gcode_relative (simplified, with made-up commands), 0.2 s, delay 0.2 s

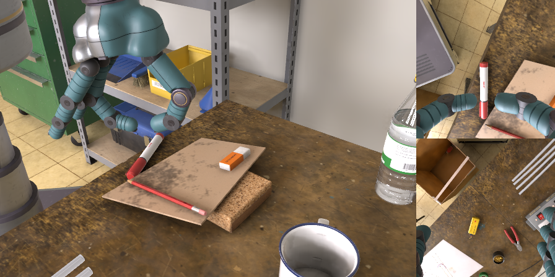R 753 31 372, 0 0 -100, 0 100 0, 202, tips 0 -119 232, 37 116 235, 0 116 235, -37 116 235. L 240 427 55, 5 12 -99, 36 92 13, 28, tips 0 30 208, 37 -164 206, 0 -27 210, -37 -164 207. Camera 872 496 436, -84 6 -54, 9 100 -3

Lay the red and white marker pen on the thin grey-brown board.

T1 G91 G1 X0.0 Y0.1 Z0.0
T2 G91 G1 X-0.1 Y-0.6 Z-11.2 A0.0 B0.0 C0.0 S28.1
